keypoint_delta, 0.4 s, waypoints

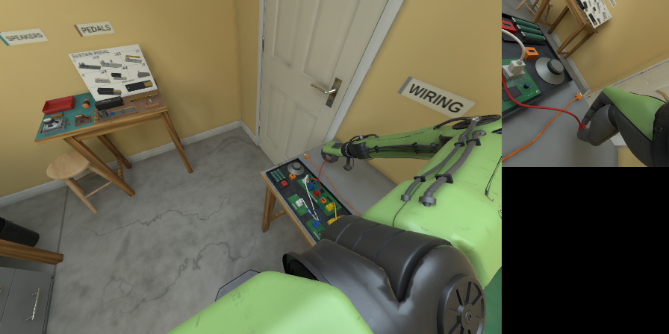R 369 606 528, 24 95 22, -66 -1 75, 3, tips 15 35 124, 15 60 126, 6 45 63, -10 44 56. Base. Head -29 52. Camera 656, 0 78 62, 100 0 0

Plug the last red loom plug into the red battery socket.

R490464513418512438422512430t502513496i503485495m500499501r500500500 B500500500 E503499
